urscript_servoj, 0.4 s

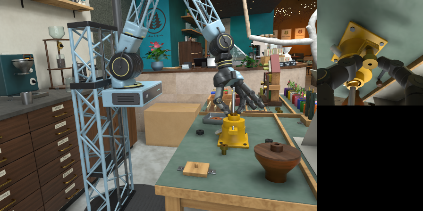R joints 3 20 -4 132 -38 20 2, 568 -124 107, 18 -25 -95, 89 45 5, 21, tips 0 -24 175, 30 111 168, 0 21 178, -30 110 169. Torso joints 480. Camera 544 -1109 349, -28 94 -21, 96 27 -6
servoj([0.0554, 0.3409, -0.0685, 2.3108, -0.6626, 0.3471, 0.0294])
rq_move(219)
set_thumb([0.000, -0.024, 0.175])
set_index([0.030, 0.111, 0.168])
set_middle([0.000, 0.021, 0.178])
set_ring([-0.030, 0.110, 0.169])
set_torso([0.480])

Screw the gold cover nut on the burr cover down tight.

servoj([-0.0965, 0.4351, -0.1994, 2.1501, -0.4028, 0.6391, 0.5968])
rq_move(243)
set_thumb([0.000, -0.006, 0.168])
set_index([0.030, 0.099, 0.175])
set_middle([0.000, -0.007, 0.165])
set_ring([-0.030, 0.108, 0.171])
